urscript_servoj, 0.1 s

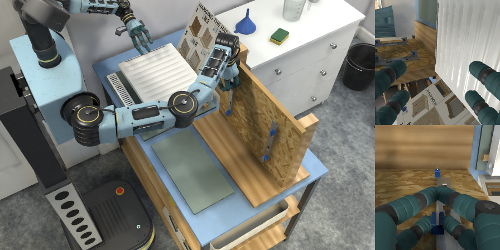R joints 82 19 -74 56 74 -94 -55, 618 -148 307, 7 -1 -100, 0 100 -1, 0, tips 18 -5 129, 19 4 130, -19 12 130, -19 -12 130. L joints 56 65 -80 65 -26 75 68, 483 305 221, 8 -90 -44, -4 44 -90, 64, tips 19 40 131, 19 -40 131, -19 -40 131, -19 40 131. Torso joints 839. Base. Camera 3 -956 1415, 28 52 -80, 87 -50 -2
servoj([1.4365, 0.3355, -1.2948, 0.9850, 1.2878, -1.6365, -0.9598]) # right
rq_move(255) # right
set_thumb([0.018, -0.005, 0.129]) # right
set_index([0.019, 0.004, 0.130]) # right
set_middle([-0.019, 0.012, 0.130]) # right
set_ring([-0.019, -0.012, 0.130]) # right
servoj([0.9743, 1.1363, -1.4042, 1.1394, -0.4532, 1.3098, 1.1922]) # left
rq_move(110) # left
set_thumb([0.019, 0.040, 0.131]) # left
set_index([0.019, -0.040, 0.131]) # left
set_middle([-0.019, -0.040, 0.131]) # left
set_ring([-0.019, 0.040, 0.131]) # left
set_torso([0.839])
set_base([0.000, 0.000, 0.0000])

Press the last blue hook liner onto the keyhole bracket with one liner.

servoj([1.4279, 0.3376, -1.2962, 0.9878, 1.2838, -1.6277, -0.9589]) # right
set_thumb([0.018, 0.012, 0.118]) # right
set_index([0.019, -0.025, 0.108]) # right
set_middle([-0.019, -0.018, 0.111]) # right
set_ring([-0.019, 0.019, 0.110]) # right
rq_move(109) # left
set_base([0.000, 0.000, 0.0004])
